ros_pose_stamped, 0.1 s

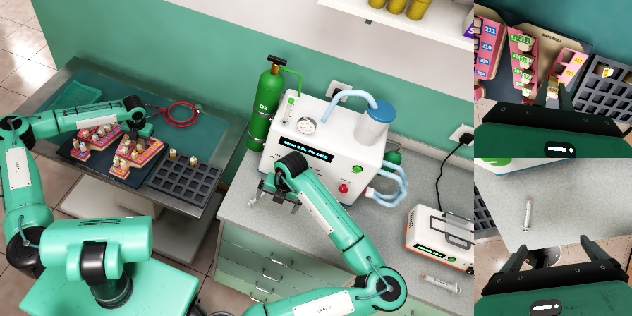R 512 -264 257, 0 0 -100, 0 -100 0, 110. L 632 317 90, -1 0 -100, 11 -99 0, 22. Camera -79 -243 1248, 57 13 -81, 36 -93 11
right_pose: {position: {x: 0.5121, y: -0.2640, z: 0.2568}, orientation: {x: 1.000, y: 0.000, z: -0.001, w: 0.000}}
right_gripper: {position: 0.1100}
left_pose: {position: {x: 0.6325, y: 0.3171, z: 0.0901}, orientation: {x: 0.999, y: 0.053, z: -0.005, w: 0.001}}
left_gripper: {position: 0.0216}

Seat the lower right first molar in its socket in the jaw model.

right_pose: {position: {x: 0.5122, y: -0.2642, z: 0.2567}, orientation: {x: 1.000, y: 0.000, z: -0.001, w: 0.000}}
left_pose: {position: {x: 0.6325, y: 0.3154, z: 0.0844}, orientation: {x: 0.999, y: 0.049, z: -0.006, w: 0.001}}
left_gripper: {position: 0.0167}
